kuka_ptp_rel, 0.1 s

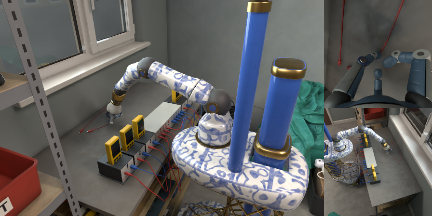R joints 2 67 -18 66 46 31 133, 739 -107 778, 41 5 -91, -91 -8 -41, 10, tips 0 2 146, 16 9 108, -17 10 109. Torso joints 528. Base. Camera -129 816 1501, 42 -78 -47, -89 -46 -4

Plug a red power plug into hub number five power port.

PTP_REL {A1 -0.32, A2 -1.14, A3 -0.35, A4 2.26, A5 -0.37, A6 0.42, A7 -0.11}
GRIP(9.4)
